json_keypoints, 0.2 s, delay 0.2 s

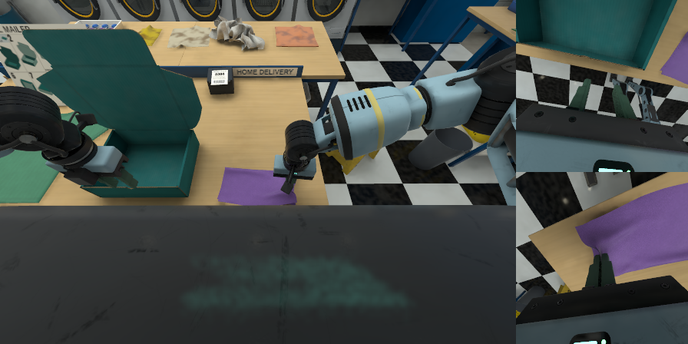R 383 -105 51, 0 -4 -100, 13 99 -4, 2. L 325 341 170, 0 1 -100, -2 -100 -1, 41. Base. Head 0 60. Camera 132 0 559, 50 0 -87, 0 -100 0
{"right": {"points": [383.5, -100.3, 170.9, 381.8, -115.7, 51.4, 384.7, -93.9, 50.6]}, "left": {"points": [325.3, 340.1, 290.3, 324.3, 310.7, 170.1, 325.5, 371.3, 170.6]}, "base": [0.0, 0.0, 0.000], "head": [-0.001, 1.049]}

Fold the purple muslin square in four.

{"right": {"points": [385.6, -66.4, 202.2, 383.5, -88.3, 83.7, 386.0, -67.4, 81.7]}, "left": {"points": [325.3, 340.1, 290.1, 324.3, 310.8, 169.9, 325.5, 371.3, 170.4]}, "base": [0.0, 0.1, 0.000]}
